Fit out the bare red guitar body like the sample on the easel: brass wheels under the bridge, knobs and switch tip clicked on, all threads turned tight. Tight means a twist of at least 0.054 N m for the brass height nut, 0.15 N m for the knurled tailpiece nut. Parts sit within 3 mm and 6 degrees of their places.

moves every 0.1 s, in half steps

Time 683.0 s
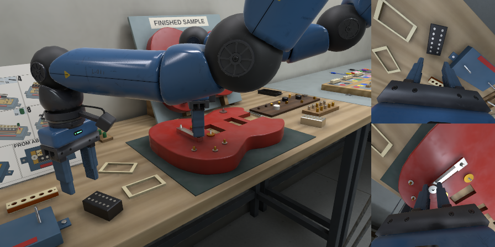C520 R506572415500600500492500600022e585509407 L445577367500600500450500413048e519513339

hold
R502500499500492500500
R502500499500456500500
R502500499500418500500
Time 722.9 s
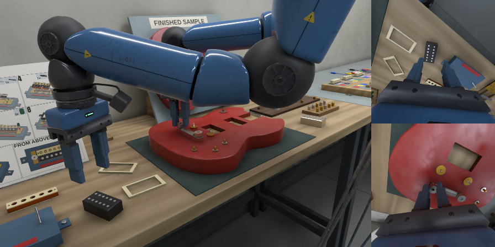C520 R494571432500600500589500455021e572499423 L454566359500600500450500413048e531520344

R499498498500610500500
R499498498500610500500
R499498498500610500500
R500498500500610500500
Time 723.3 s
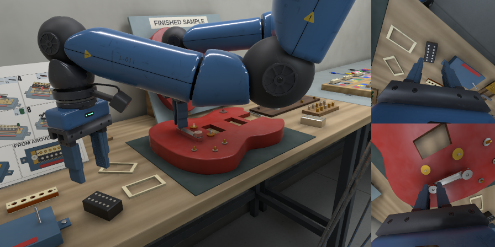C520 R494572432500600500526500403021e572499423 L454566359500600500450500413048e531520344

R500500500500612500500
R500498500500610500500
R500498500500610500500
R498498501502610499500
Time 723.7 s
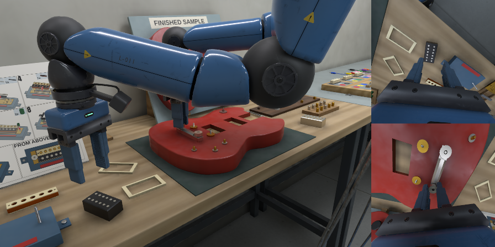C520 R494572432500600500445499416021e573500423 L454566359500600500450500413048e531520343

R498498501502610499500
R498498501500610500500
R498500501500610500500
R500498500502610499500
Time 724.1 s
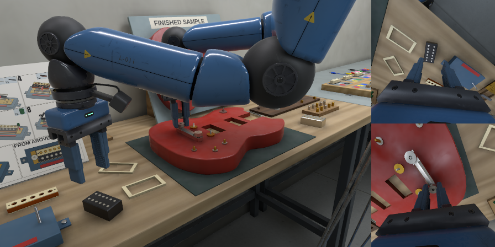C520 R494572432500600500401500484021e572499423 L454566359500600500450500413048e531520343

R500498500502612499500
R500498500500612500500
R501498502500610500500
R501500502502610499500
